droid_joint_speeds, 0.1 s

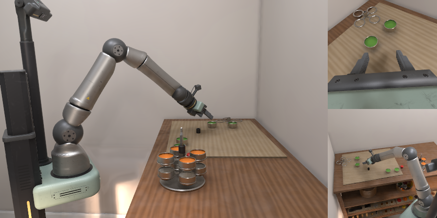R joints 3 28 3 102 102 7 71, 724 20 97, 78 13 -61, 16 -99 0, 66. Torso joints 388. Base. Camera -73 -1094 406, 44 88 -19, 89 -45 -3

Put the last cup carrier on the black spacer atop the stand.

[-0.77, 0.50, -0.56, -0.72, 0.60, -0.14, -0.13, 0.40, 0.000, 0.000, 0.000, 0.00]
